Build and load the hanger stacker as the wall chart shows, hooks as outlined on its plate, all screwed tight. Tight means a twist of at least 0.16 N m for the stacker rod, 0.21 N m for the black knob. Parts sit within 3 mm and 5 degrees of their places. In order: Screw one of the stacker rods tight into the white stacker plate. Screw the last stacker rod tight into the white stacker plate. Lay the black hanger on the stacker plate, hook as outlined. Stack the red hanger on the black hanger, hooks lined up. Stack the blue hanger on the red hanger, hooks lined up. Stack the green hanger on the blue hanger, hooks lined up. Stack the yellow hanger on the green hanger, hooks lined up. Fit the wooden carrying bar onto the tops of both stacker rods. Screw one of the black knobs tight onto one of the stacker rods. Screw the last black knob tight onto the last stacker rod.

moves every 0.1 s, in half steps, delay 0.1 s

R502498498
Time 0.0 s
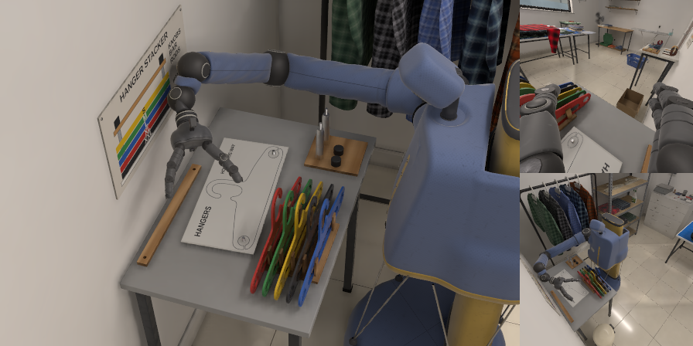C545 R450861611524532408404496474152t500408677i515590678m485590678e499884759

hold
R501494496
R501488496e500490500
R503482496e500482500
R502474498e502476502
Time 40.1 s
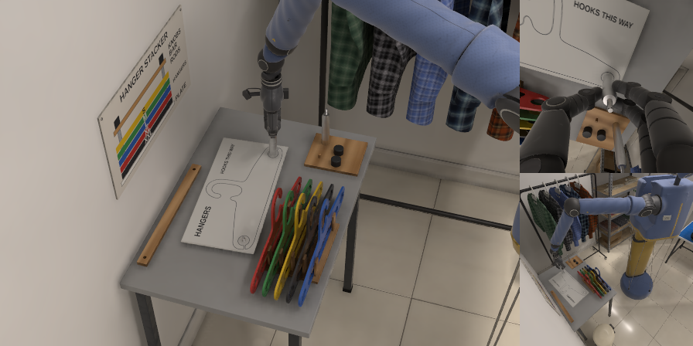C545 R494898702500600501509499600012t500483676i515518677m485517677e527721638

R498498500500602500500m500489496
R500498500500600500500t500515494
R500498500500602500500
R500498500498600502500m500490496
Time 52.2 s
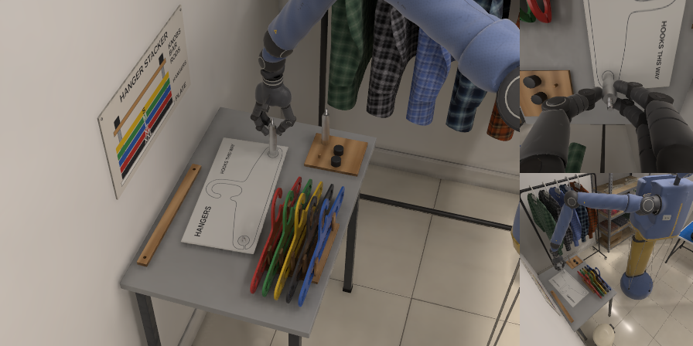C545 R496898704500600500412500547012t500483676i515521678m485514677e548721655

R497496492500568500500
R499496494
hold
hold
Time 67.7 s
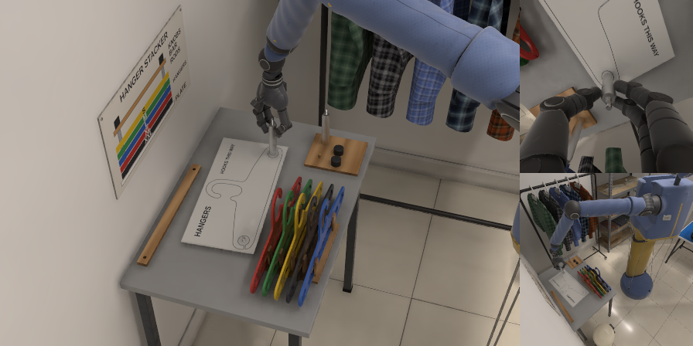C545 R496899703500600500434500575017t500480677i515522679m485518678e524724635

R502498498502532500500m500495500
R500498498502560500500t500504499i500497499m500498499
R500496498500588500500t500509497i500493498m500495498
R498496498500600500500t500514495i500489497m500491496
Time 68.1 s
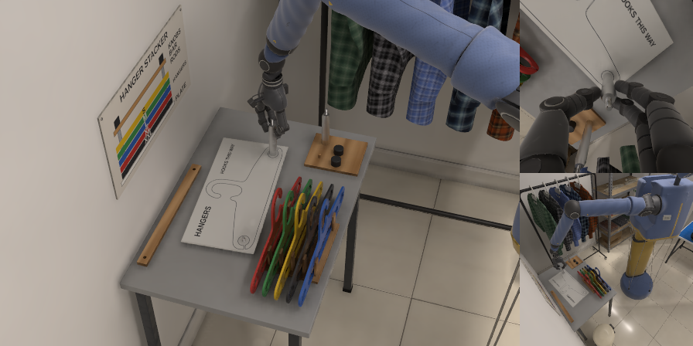C545 R496899703500600500455500589016t500480677i515522678m485514678e525724636

R498496500500602500500t500516493i500488496m500490496
R496496499502602500500t500516493m500492497
R495496503502602500500t500516493i500488496
R495496503502604500500
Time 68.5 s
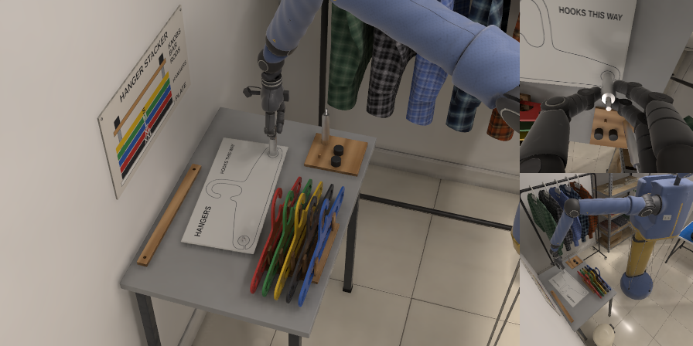C545 R495899702501600500529500596011t500482676i515520678m485510677e527723638

R497496506502602500500m500494498
R497496508502602500500
R499496510502602500500
R501496510502602500500
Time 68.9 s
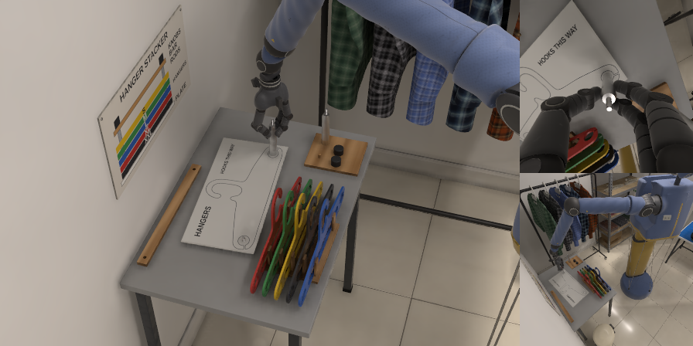C545 R494899702500600499587500549011t500482676i515520678m485510677e530722641

R502496510502604500500e519516519
R504496511502604500500
R506496511502604500500
R508496511502604500500
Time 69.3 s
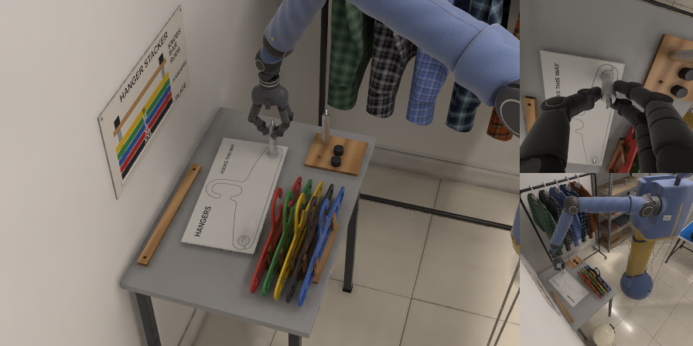C545 R493899702500600499597500476011t500482676i515520678m485510677e533722644

R509496509502604498500
R511496510502604498500
R513496508502602498500
R513496506502604498500
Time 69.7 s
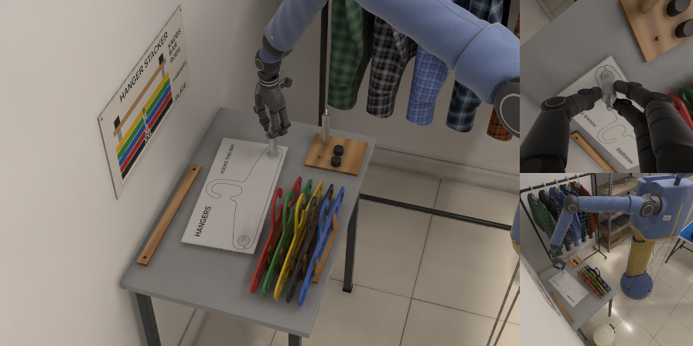C545 R493899703500600499553500415011t500482676i515520678m485510677e536722646

R514496504502602500500
R516496502502602500500
R516496500500604498500
R514496498500604498500
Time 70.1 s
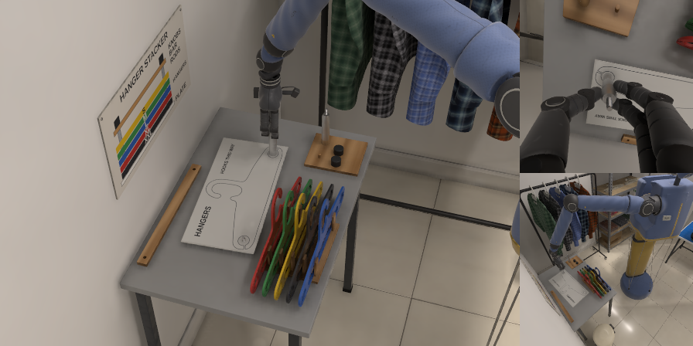C545 R494899704499600500479500402011t500483676i515521678m485510677e539721648

R515496496500602498500
R513496494500602498500i500487495m500494498
R511496494500604498500
R509496491500604500500
